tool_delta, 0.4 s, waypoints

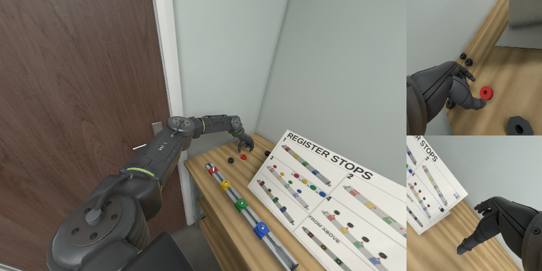R 480 237 -31, 0 100 0, 71 0 70, 81, tips 13 -10 103, 18 89 104, 3 90 105, -11 90 102, -24 88 86. L 229 495 565, 0 100 0, -99 0 -11, 31, tips 12 -9 104, 12 -69 106, 6 -37 62, -8 -33 55, -18 -33 50. Base. Camera 549, 0 57 82, 100 0 0

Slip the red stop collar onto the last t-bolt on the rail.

R500500500 L499500531500500500499t500499500i500501500m500501500r500500500l500500500
